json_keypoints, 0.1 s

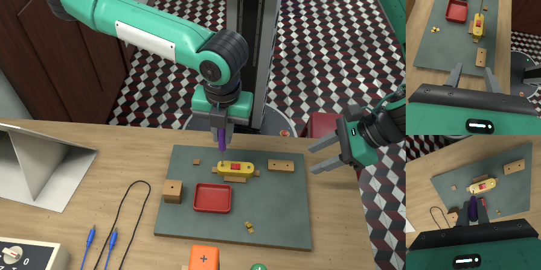R 562 91 157, -1 0 -100, -8 100 0, 16. L 519 293 102, 14 -65 -75, -98 -21 0, 48. Camera 993 222 700, -59 -24 -77, -33 94 -4
{"right": {"points": [563.2, 90.6, 277.0, 563.9, 72.9, 157.0, 560.9, 108.7, 157.1]}, "left": {"points": [501.7, 371.2, 191.8, 485.2, 286.1, 102.0, 551.8, 300.6, 102.0]}}

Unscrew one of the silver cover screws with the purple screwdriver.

{"right": {"points": [563.5, 90.7, 276.5, 568.1, 81.8, 156.5, 557.9, 99.4, 156.5]}, "left": {"points": [502.0, 371.1, 191.8, 485.4, 286.1, 102.0, 552.0, 300.5, 101.9]}}
